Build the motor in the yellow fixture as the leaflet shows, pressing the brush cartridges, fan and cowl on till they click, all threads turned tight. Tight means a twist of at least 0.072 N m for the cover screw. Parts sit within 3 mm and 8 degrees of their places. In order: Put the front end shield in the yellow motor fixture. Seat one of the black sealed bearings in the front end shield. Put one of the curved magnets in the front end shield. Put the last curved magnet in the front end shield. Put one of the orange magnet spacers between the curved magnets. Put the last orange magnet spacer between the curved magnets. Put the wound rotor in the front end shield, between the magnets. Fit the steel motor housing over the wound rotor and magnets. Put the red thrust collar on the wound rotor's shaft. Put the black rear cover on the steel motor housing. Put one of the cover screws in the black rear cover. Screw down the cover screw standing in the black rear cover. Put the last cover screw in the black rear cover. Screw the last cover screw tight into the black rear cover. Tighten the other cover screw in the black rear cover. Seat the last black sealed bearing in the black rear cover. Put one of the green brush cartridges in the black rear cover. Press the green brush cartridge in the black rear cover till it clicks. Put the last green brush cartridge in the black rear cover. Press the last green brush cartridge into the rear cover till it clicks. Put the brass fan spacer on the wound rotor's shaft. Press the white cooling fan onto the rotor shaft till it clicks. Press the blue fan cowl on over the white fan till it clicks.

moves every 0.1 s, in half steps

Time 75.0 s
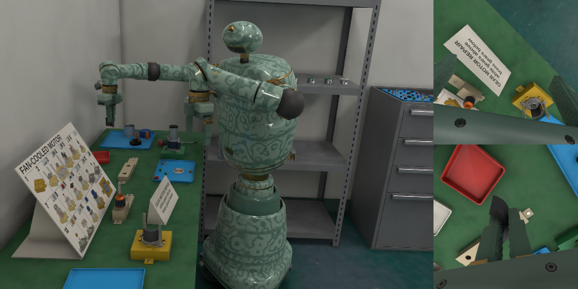C518 R388620663500600500545500589009e423573726 L488598553499600500552500415110e556561535

R504498491
hold
R500498502500500500500
R500498502
B501502502
B503508506
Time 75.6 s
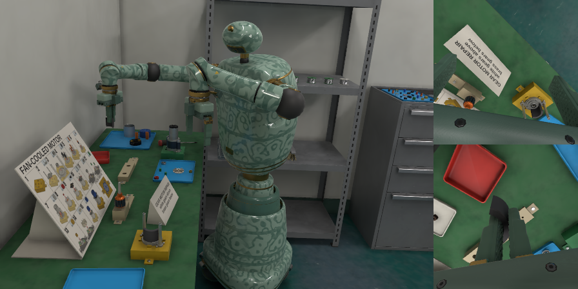C518 R388620662500600500548500588009e423573724 L488598553499600500552500415110e556561535

B506517513
B509527521
B511535528
R503498497 B513543534
B515549538
